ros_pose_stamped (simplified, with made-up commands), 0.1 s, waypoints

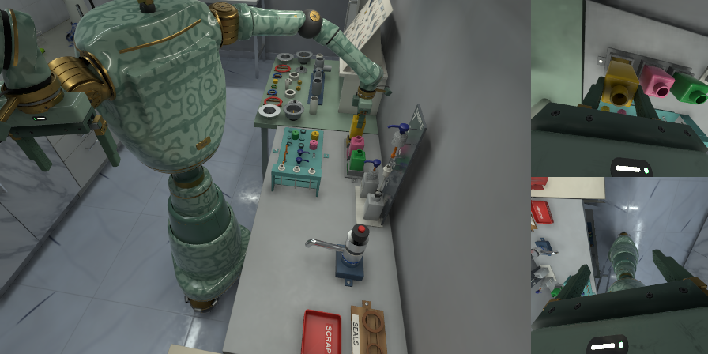R 279 -361 522, 0 0 -100, -72 -69 -1, 110. L 422 599 126, 1 -1 -100, 49 -87 1, 49. Base. Camera 782 -453 880, -44 53 -72, 78 63 -1
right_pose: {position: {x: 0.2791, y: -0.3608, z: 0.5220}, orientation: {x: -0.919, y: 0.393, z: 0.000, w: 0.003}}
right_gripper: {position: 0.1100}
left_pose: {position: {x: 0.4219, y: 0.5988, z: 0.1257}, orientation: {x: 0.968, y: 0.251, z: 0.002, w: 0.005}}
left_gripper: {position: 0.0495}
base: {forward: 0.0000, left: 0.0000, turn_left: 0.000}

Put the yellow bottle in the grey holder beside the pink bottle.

right_pose: {position: {x: 0.2787, y: -0.3613, z: 0.5219}, orientation: {x: -0.919, y: 0.393, z: 0.000, w: 0.003}}
left_pose: {position: {x: 0.4221, y: 0.5979, z: 0.1205}, orientation: {x: 0.968, y: 0.251, z: 0.003, w: 0.004}}
left_gripper: {position: 0.0445}
base: {forward: -0.0001, left: 0.0006, turn_left: -0.001}
